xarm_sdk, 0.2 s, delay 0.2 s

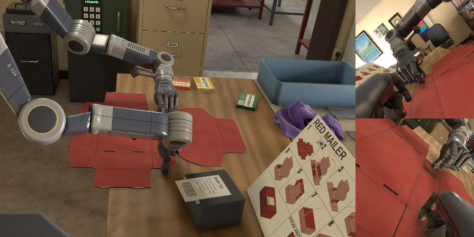R 550 -161 1, 0 10 -99, 1 99 10, 32, tips 16 14 108, 16 78 107, 6 44 74, -10 40 66, -22 39 60. L 555 36 28, 1 -55 -83, 0 83 -55, 31, tips 16 -15 107, 16 -78 107, 6 -44 74, -10 -40 66, -21 -39 60. Base. Camera 435 -1098 675, 13 86 -49, 99 -10 9
right.set_servo_cartesian([549.9, -161.2, 1.2, 174.2, 0.1, 179.3])
right.set_gripper_position(286)
right.move_thumb(15.8, 13.6, 108.1)
right.move_index(15.9, 78.3, 107.3)
right.move_middle(6.2, 43.6, 74.0)
right.move_ring(-9.7, 40.3, 65.8)
right.move_little(-21.5, 39.5, 59.7)
left.set_servo_cartesian([555.4, 36.5, 27.8, -146.5, 0.3, -179.8])
left.set_gripper_position(272)
left.move_thumb(16.1, -15.1, 107.1)
left.move_index(15.9, -78.0, 107.2)
left.move_middle(6.1, -43.7, 74.3)
left.move_ring(-9.9, -40.2, 66.0)
left.move_little(-21.5, -39.0, 59.6)
base.move(0.0, 0.0, 0.0)

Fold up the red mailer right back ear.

right.set_servo_cartesian([549.7, -153.8, 18.8, 173.9, -0.1, 179.5])
right.set_gripper_position(154)
right.move_thumb(15.9, 17.0, 106.5)
right.move_index(15.8, 78.4, 107.3)
right.move_middle(6.2, 43.8, 73.4)
right.move_ring(-9.8, 40.3, 65.7)
right.move_little(-21.4, 39.5, 59.8)
left.set_servo_cartesian([552.1, 34.8, 18.1, -145.1, -0.1, -180.2])
left.set_gripper_position(277)
left.move_thumb(15.4, -13.4, 105.0)
left.move_index(15.9, -78.1, 107.2)
left.move_middle(6.1, -43.7, 75.1)
left.move_ring(-10.2, -40.2, 66.9)
left.move_little(-21.2, -38.8, 60.2)
base.move(0.0, 0.1, 0.0)
